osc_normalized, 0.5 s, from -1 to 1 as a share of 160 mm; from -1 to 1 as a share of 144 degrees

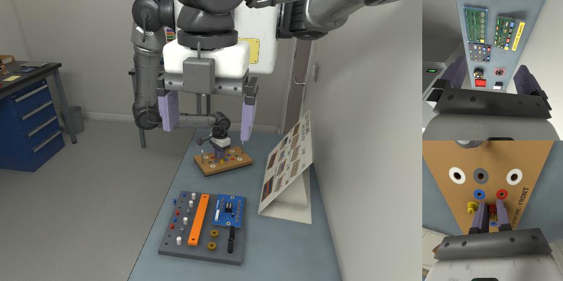R -173 -62 44, 1 -1 -100, -64 -77 0, 18. L 609 89 607, 0 0 -100, 0 100 0, 94. Base. Camera 948 179 779, -84 -21 -50, -24 97 0

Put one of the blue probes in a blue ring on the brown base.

[0.013, -0.005, 0.100, 0.000, 0.000, -0.004, 0.56, 0.000, 0.000, 0.000, 0.000, 0.000, 0.000, -1.00, 0.000, 0.000, 0.000]
